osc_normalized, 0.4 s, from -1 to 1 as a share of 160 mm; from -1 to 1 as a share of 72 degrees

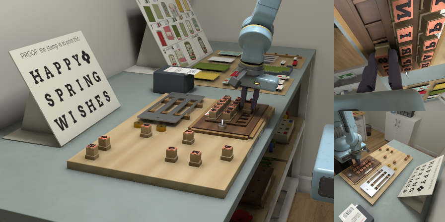R 397 -62 891, 10 -10 -99, 99 0 11, 19. Camera 135 1246 1287, 34 -89 -31, -93 -36 2

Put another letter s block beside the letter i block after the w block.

[-0.009, -0.001, -0.048, 0.033, 0.042, 0.001, 0.57]
